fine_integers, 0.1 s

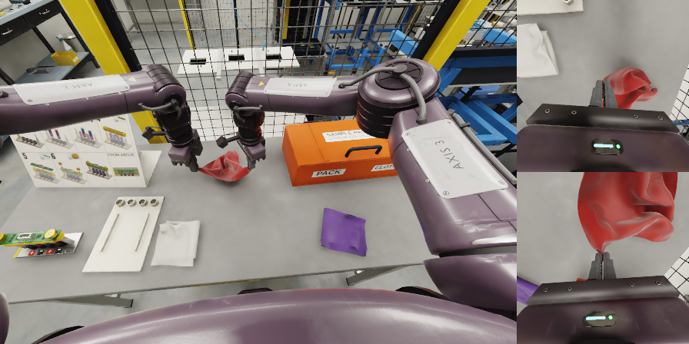R 561 -24 102, 1 0 -100, 92 40 1, 3. L 546 165 130, 0 0 -100, 98 -22 0, 3. Base. Head -6 53. Camera 132 -6 627, 60 -6 -80, -10 -100 0
56094,-2435,10227,17173,26253,79,282,54626,16517,12977,24492,19666,0,282,0,0,0,-985,9191

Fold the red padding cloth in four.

54603,-3513,13565,18743,25157,61,535,53166,15816,16406,23703,20612,-14,522,-3,1,1,-981,9191
